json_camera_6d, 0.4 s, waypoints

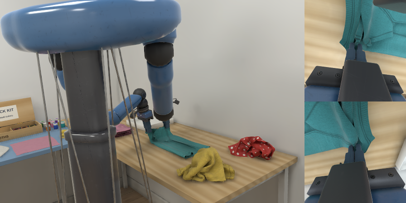R 88 147 1726, 12 93 34, -59 -21 78, 6. L -22 169 1658, 22 93 30, 59 12 -80, 6. Base. Camera 1368, -7 -98 -20
{"right": {"position": [0.088, 0.147, 1.726], "rotation": [-0.801, 0.293, -0.523, -0.587, -0.208, 0.783], "gripper": 0.006}, "left": {"position": [-0.022, 0.169, 1.658], "rotation": [0.779, -0.358, 0.515, 0.585, 0.121, -0.802], "gripper": 0.006}, "base": [0.000, 0.000, 0.000]}

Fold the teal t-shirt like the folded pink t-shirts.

{"right": {"position": [0.102, 0.119, 1.696], "rotation": [-0.805, 0.310, -0.506, -0.584, -0.265, 0.767], "gripper": 0.007}, "left": {"position": [-0.007, 0.141, 1.627], "rotation": [0.769, -0.397, 0.501, 0.585, 0.121, -0.802], "gripper": 0.007}, "base": [0.000, 0.000, 0.000]}
